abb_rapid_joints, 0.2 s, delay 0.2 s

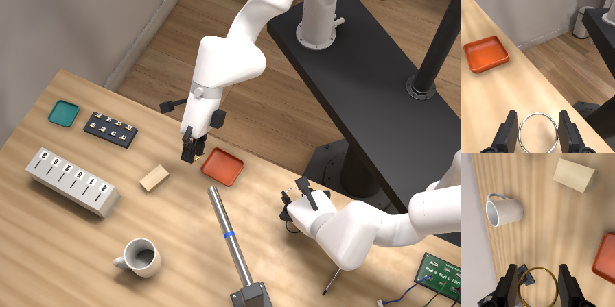R joints 47 10 -19 120 50 12 39, 616 -52 182, 54 42 -73, -61 -40 -68, 44. L joints 102 -27 -96 144 48 40 -127, 433 144 67, -3 -83 -56, -100 3 0, 45. Camera 759 537 1426, -16 -39 -91, -87 48 -5
T_ROB_R: MoveAbsJ [47.0,9.5,-18.9,120.2,49.6,12.0,39.3], vmax, fine, tool0;
T_ROB_R: g_MoveTo 44.1;
T_ROB_L: MoveAbsJ [101.7,-27.1,-96.3,144.4,47.9,40.4,-127.3], vmax, fine, tool0;
T_ROB_L: g_MoveTo 44.5;

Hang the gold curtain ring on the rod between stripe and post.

T_ROB_R: MoveAbsJ [58.4,11.7,-29.3,118.1,40.2,14.3,69.9], vmax, fine, tool0;
T_ROB_R: g_MoveTo 34.5;
T_ROB_L: MoveAbsJ [99.3,-26.2,-94.6,144.2,47.5,42.0,-126.7], vmax, fine, tool0;
T_ROB_L: g_MoveTo 35.2;
